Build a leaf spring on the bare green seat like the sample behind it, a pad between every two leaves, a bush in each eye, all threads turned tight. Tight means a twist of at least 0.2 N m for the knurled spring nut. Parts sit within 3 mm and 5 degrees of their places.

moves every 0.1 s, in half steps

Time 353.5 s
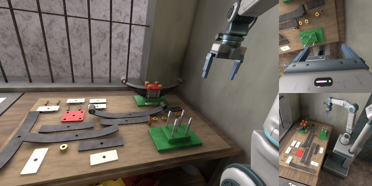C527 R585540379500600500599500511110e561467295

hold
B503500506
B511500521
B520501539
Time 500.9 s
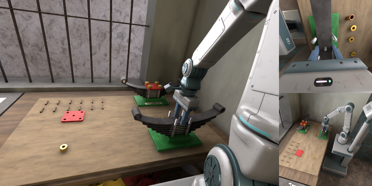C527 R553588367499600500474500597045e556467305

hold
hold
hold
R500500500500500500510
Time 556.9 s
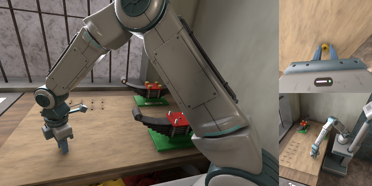C527 R438613339500600500573500432026e500493326

R502458502500498500500e524480498
R512428503500494500500e543466493
R523412508500490500500e555456488
R541406513500484500500e570448484
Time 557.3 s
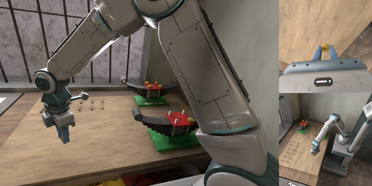C527 R441598340500600500577500436026e508487325

R559412519500476500500
R576428524500468500500
R586440527500464500500
R590452529500462498500
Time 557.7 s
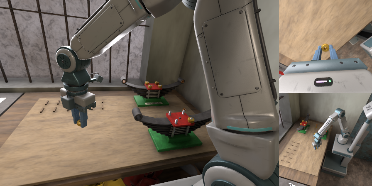C527 R457584345499600500589501455026e524477320

R590456529500460498500
R590458529500460498500
R590456529500462500500
R590456529500462500500
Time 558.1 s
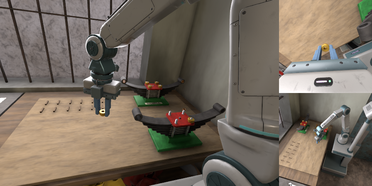C527 R476575351499600501598501480026e538470312

R590456529500460498500
R590458529500460498500
R590458529500460498500
R590456529500462498500
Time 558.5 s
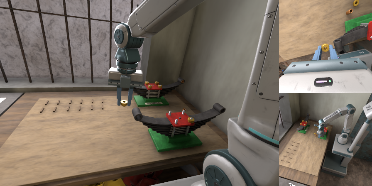C527 R494566356500600501600500508026e547466300

R590456527500462500500
R590458529498460500500
R590458529500460498500
R588456529500460498500
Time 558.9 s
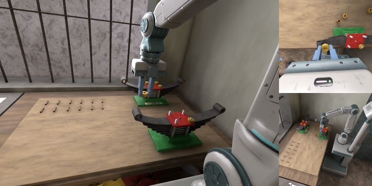C527 R513557362500600500594500535026e550465290

R588456529500460500500
R590456529500460500500
R592460531500462498500
R590470529500462498500
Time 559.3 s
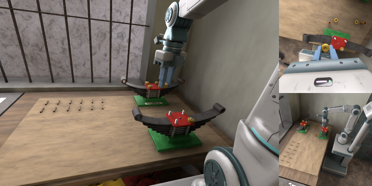C527 R531548367500600500581500559026e552465285

R584492527500462498500
R565538521500470500500
R541580513500482500500
R519602508
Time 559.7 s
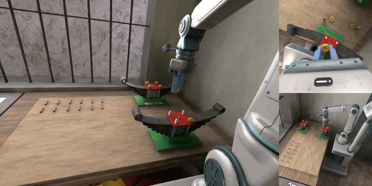C527 R543558371500600499569501572026e553465289

R506600504
R500584500
R500566500
R500546500502498500500
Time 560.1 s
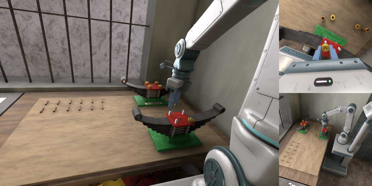C527 R544575371500600500569500573026e554466298

R500530500
R498514500
hold
hold
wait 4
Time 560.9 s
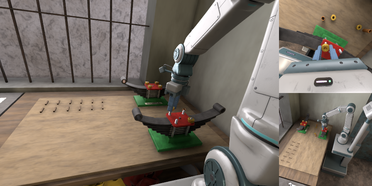C527 R543577371500600500568500573026e554466300

R502506500
R502514500
R502518500498502500500
R500518500
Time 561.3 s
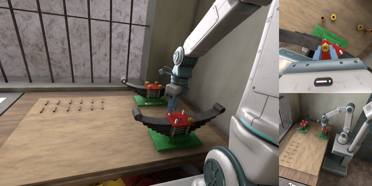C527 R543580371500600500569500573026e554466302

R500516498
R500516498500506500500
R500508498500542498500
R500504500500580498500
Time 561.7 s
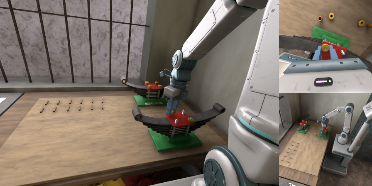C527 R543583371500600500581500559026e554467304

R500500500500602500500
R500500500500606500500
R502500502500608500504
R502500502500608500500
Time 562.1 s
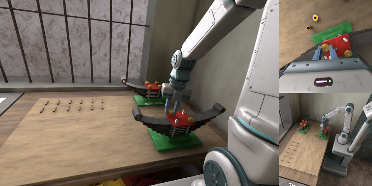C527 R543583371500600500599500489026e553467304

R502500504500608500500
R504500504500608500500
R504500504500608500500
R504500504500610500500
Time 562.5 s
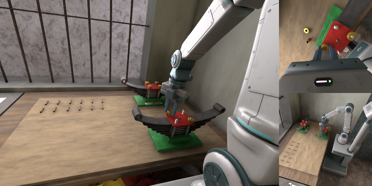C527 R542583371500600499565500424026e553467305

R504500504500610500500
R506500502500608498500
R506500502500608498500
R506500502500608498500
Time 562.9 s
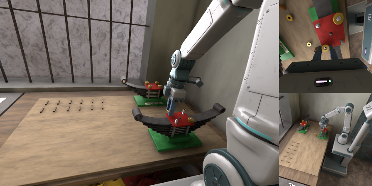C527 R542583372500600500494500400026e552467305

R504500502500608498500
R504500500500608500500
R504500500500608500500
R504500500498602500500
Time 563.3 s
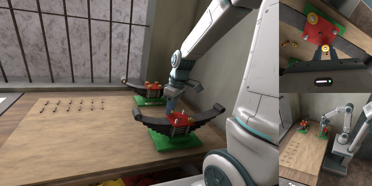C527 R542583372499600500428500431026e552467305

R502500500498566498500
R502500498500528498500
hold
hold
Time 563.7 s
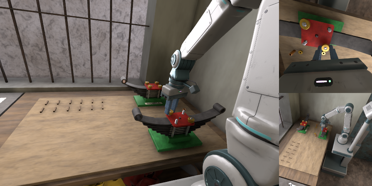C527 R542583372500600500415500447026e551467305

R500500500500500500500
hold
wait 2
R500500498500452500510
R500500498500406500509
